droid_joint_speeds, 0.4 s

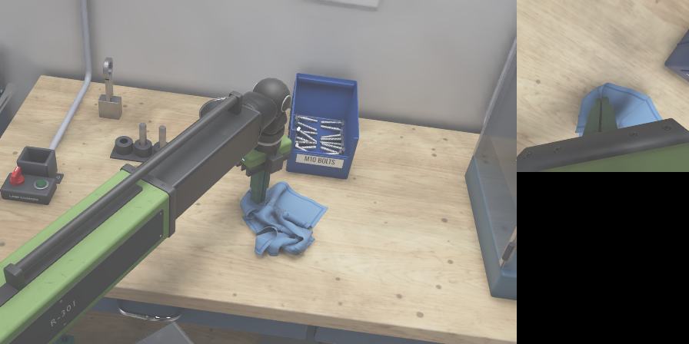R joints 72 235 0 -90 -71, 287 -717 21, 0 0 -100, -1 -100 0, 1. Torso joints 678. Camera -464 24 987, 54 -53 -65, -63 -77 10

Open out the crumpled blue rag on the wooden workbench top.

[-0.13, -0.109, -0.34, 0.37, 0.49, 1.00, 0.000]
